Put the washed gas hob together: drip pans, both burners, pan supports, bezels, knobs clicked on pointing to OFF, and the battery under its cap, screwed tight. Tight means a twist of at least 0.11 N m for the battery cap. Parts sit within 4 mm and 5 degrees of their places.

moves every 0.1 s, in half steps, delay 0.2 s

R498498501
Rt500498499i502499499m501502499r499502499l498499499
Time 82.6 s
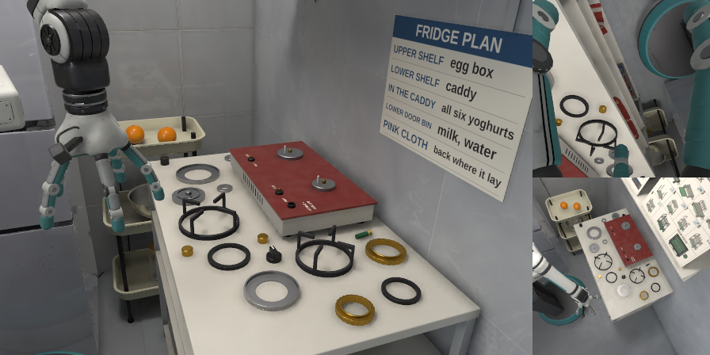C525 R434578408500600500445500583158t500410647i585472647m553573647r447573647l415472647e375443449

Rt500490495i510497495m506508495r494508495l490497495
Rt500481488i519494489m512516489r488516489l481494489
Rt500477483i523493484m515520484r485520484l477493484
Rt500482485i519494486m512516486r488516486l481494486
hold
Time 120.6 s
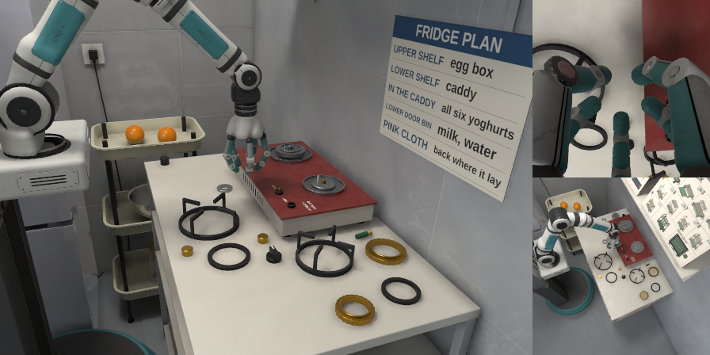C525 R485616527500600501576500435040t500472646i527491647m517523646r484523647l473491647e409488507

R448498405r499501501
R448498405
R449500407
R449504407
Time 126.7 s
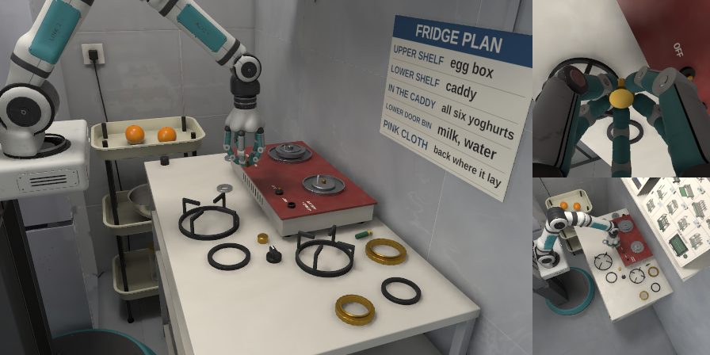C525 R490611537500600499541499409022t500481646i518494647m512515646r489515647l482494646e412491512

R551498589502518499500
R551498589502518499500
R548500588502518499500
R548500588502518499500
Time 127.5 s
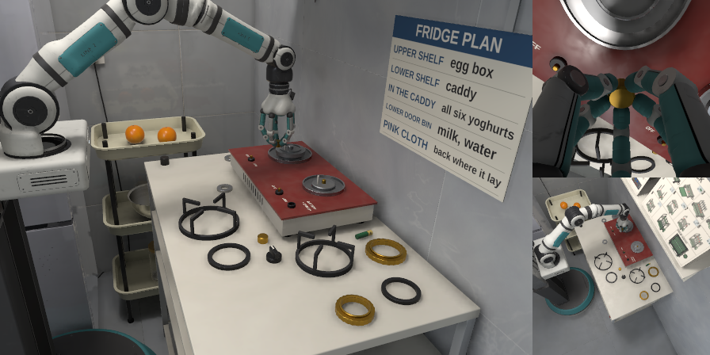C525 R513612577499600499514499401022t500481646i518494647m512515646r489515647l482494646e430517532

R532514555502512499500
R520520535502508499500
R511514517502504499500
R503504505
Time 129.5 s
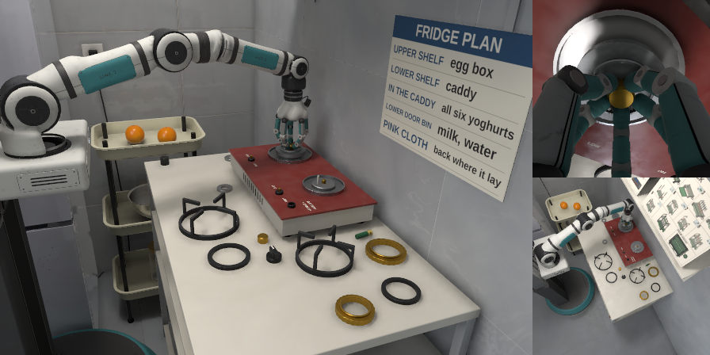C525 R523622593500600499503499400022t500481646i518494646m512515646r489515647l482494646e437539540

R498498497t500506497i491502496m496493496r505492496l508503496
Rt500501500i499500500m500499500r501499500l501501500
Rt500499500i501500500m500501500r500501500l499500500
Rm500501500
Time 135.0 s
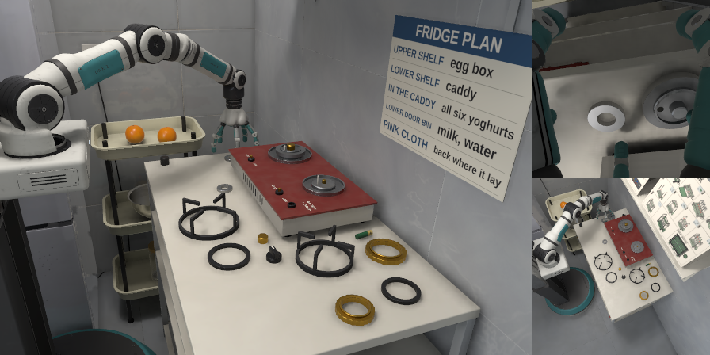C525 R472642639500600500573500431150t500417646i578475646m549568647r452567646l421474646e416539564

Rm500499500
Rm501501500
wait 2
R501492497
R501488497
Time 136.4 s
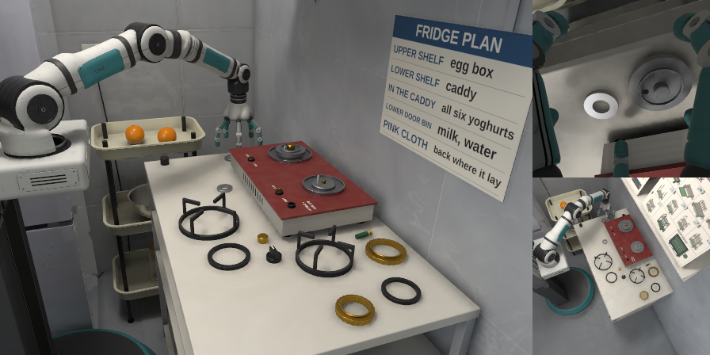C525 R478636638500600500561500421140t500422647i573477646m546564646r454562646l426476647e418539562

R524494492500518500500t500506500i489503500m493491500r507491500l511504500
R522496491500518500500t500505500i489504500m493491500r507491500l511504500
R521496492500516500500t500506500i489504500m493491500r507490500l511504500
R519496493500516500500t500507500i495502500m493490500r503495500l511503500
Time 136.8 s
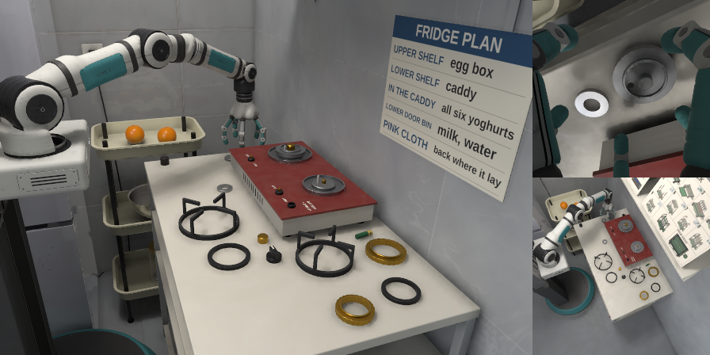C525 R483635637500600500549500413117t500431647i560480646m539554646r462552646l438480646e420543562

R516496495502514499500t500508500i495502500m497496500r503496500l505502500
R511498495502510499500t500509500i496501500m497496500r503496500l504501500
R507496496500506500500t500509500m498497500l502501500
R504498495500504500500t500501500i494502500m496494500r504495500l506502500
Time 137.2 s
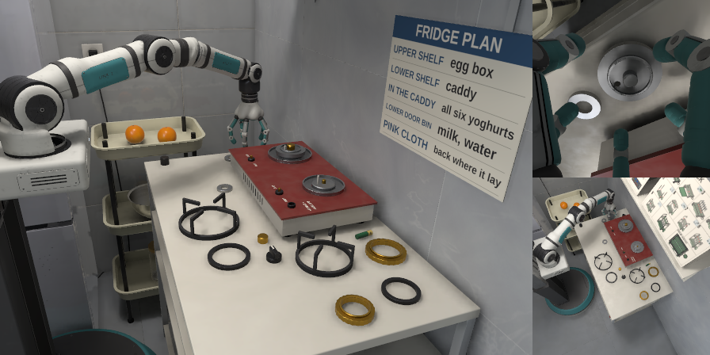C525 R487635636500600500540500408099t500440647i553483646m533546646r467546646l447483646e422547561

Rt500504500i490503499m493490499r507491499l511503499
Rt500502500i500500501m500499500r500500501l501500500
Rm502502500r498502500l497499500
Ri505498501
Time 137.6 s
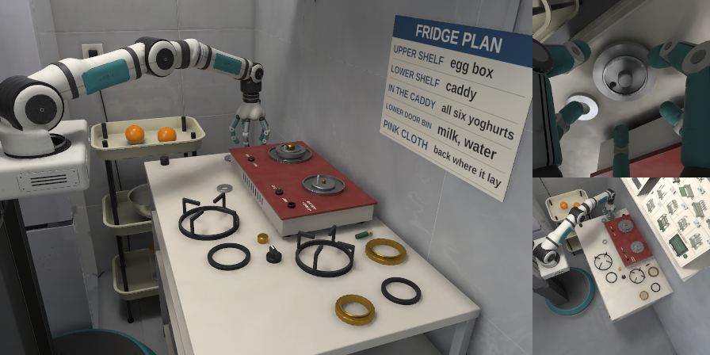C525 R488635636500600500538500408084t500446647i546485646m528539646r472539646l455485646e422548561

R499498498
R502510496
R507524496
R505534497499500498500
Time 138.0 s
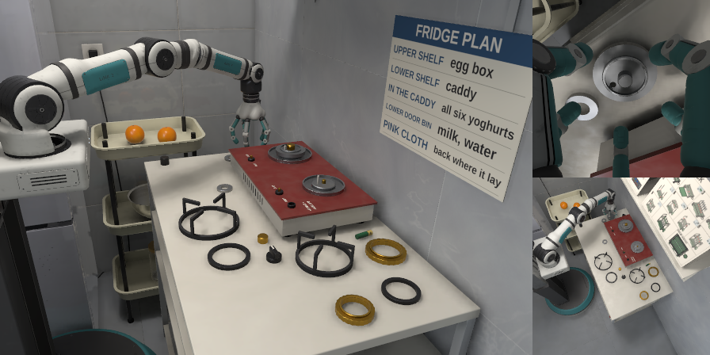C525 R488636636500600500538500408090t500446647i551483647m531543646r469543646l450483646e423549561

R501540497
R498534497500500500500
R498524497t500502500i498501499m499499500r501499500l501501500
R498510497t500505500i495502499m497496500r503496500l505502500
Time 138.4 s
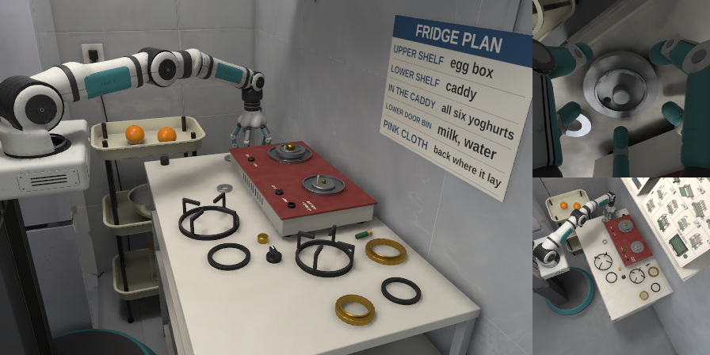C525 R489645636500600499538499408091t500446647i551483647m532543646r468543646l449483646e423556562

R498502497t500505500i495502500
R498498497t500505500i496502500m497496500r503496500l505501500
Rt500505500i496501500m497496500r503496500l505501500
Rt500505500i495501500m497497500
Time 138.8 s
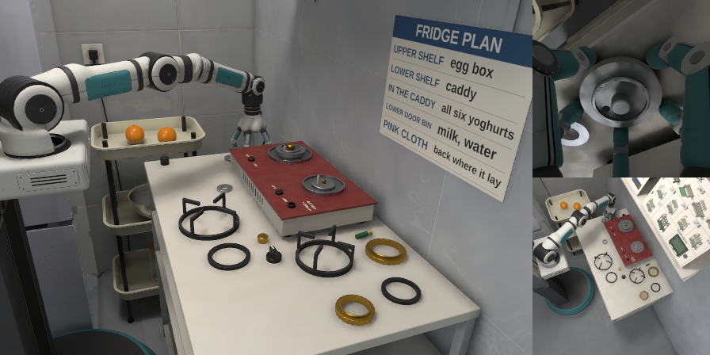C525 R489647636500600500538500408082t500451647i546485646m529539646r471539646l453485646e424558562

Rt500505500i495501500m497497500r503496500l505502500
Rt500500499i496501500m500501500r500501500l501500500
Rt500504499i496502499m497496499r503496499l505502499
Rt500511497i487504496m491488496r509488496l514504496
Rt500517495i479507493m486481493r514480493l522507493
R498494497t500517494i478507492m486480492r515480492l523508492
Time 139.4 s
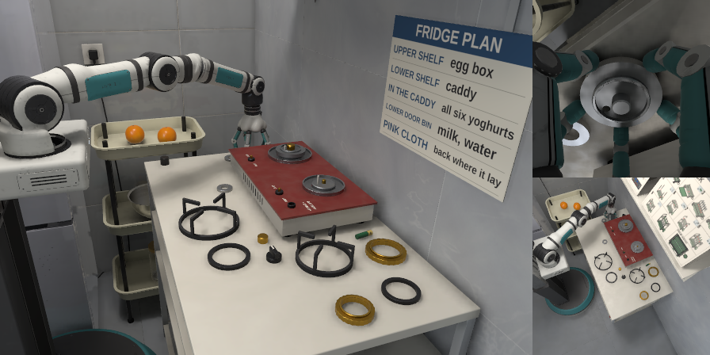C525 R489647636500600500538500408074t500456646i542486646m527536646r473537646l457486646e424558562

R498482497t500517495
R500462496l522507493
R506434487i479508493
R514414477m485481493
R525408465500502500500
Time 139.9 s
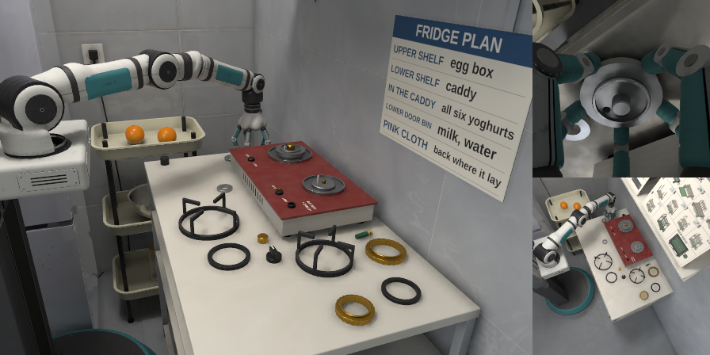C525 R490642636500600499538499408073t500456646i541486646m527536646r474537646l457486646e424552561

R537416453500504500500
R549430439500504500500
R556444432500504500500
R560460427500504500500
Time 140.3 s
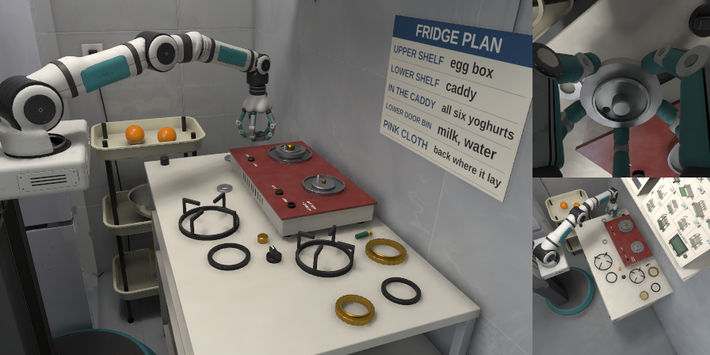C525 R497623627501600500536500407073t500456646i541486646m526536646r473537646l457486646e426540555

R564470425500504500500
R563480423500504500500
R559488428500504500500r513479492
R543492445
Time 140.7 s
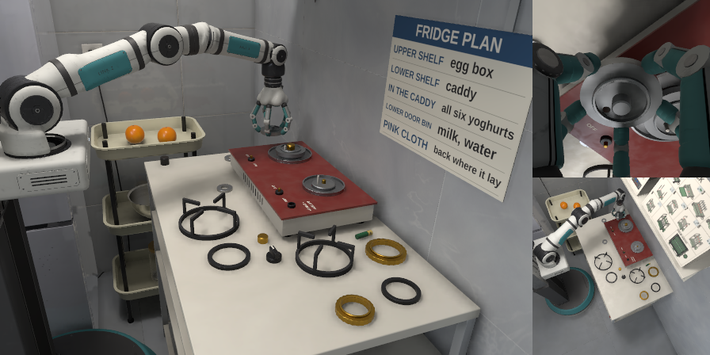C525 R511615611500600500534500406073t500456646i541486646m526536646r473537646l457486646e432537547

R525494465500502500500
R511496484
hold
hold
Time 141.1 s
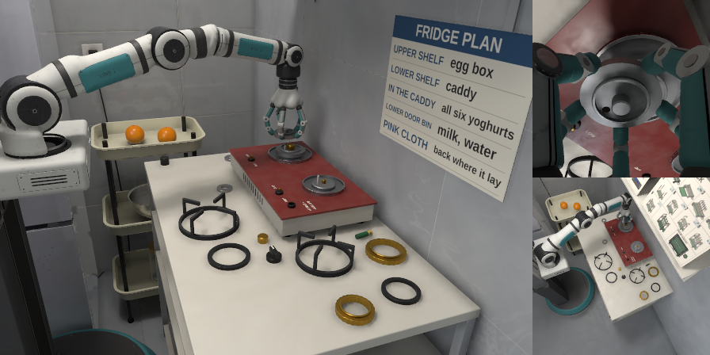C525 R519614601500600500532500405073t500456646i541487646m526536646r473536646l457486646e435540543

hold
hold
B500494500
B500483500
B500470500
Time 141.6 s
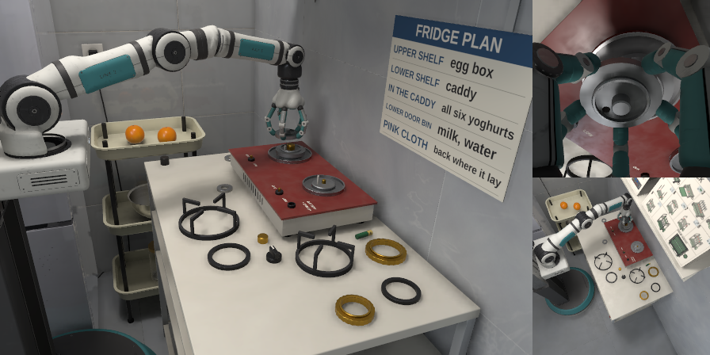C525 R520614601500600500532500405073t500456646i541487646m526536646r473536646l457486646e436540543

B500459500
R497496492 B501450500
B501444500
Ri480508493r515480492l522508492 B501440500
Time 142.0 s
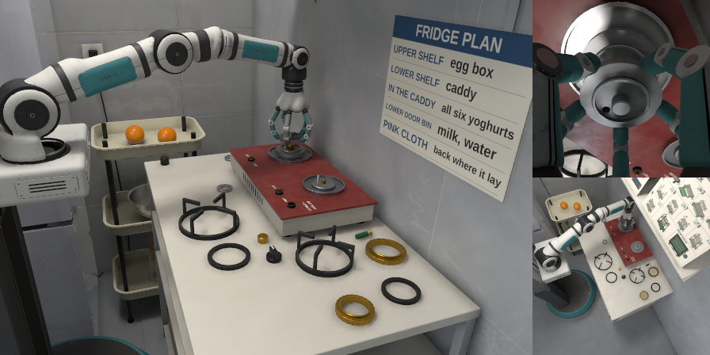C525 R525614587500600500532500405073t500456646i541487646m526536646r473536646l457486646e442539526

B501438500
B500438500
B500441500
B500446500
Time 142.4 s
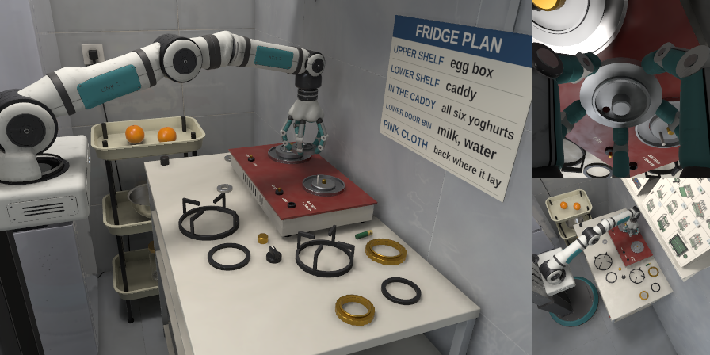C525 R534614561500600500532500405073t500456646i541487646m526536646r473537646l457486646e451539501

B501454500
B501463500
B500474500
B500486500
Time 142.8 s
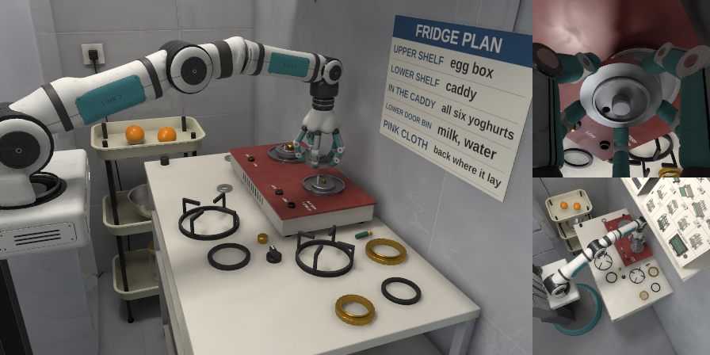C525 R542614539500600500532500405073t500456646i541487646m526536646r473537646l457486646e458540481

hold
hold
hold
hold
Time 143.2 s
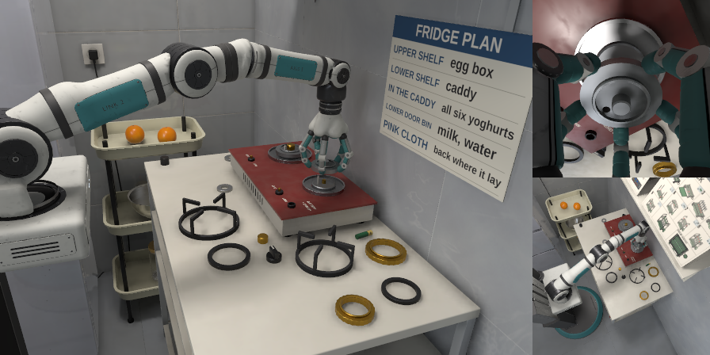C525 R543614535500600500532500405073t500456646i541487646m526536646r473537646l457486646e459540478

hold
hold
hold
hold
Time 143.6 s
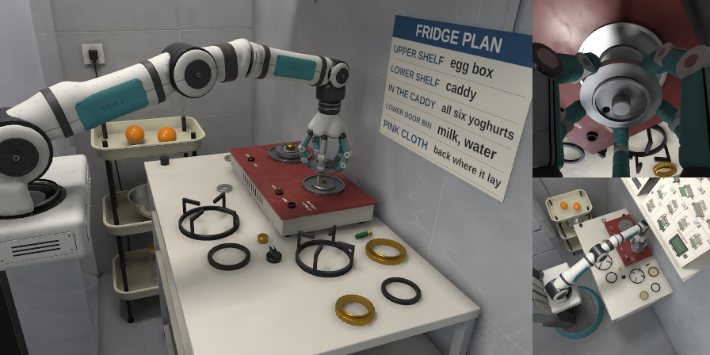C525 R543614535500600500532500405073t500456646i541487646m526536646r473537646l457486646e459539478

R498504497
R500512496
R500516496
R501514497
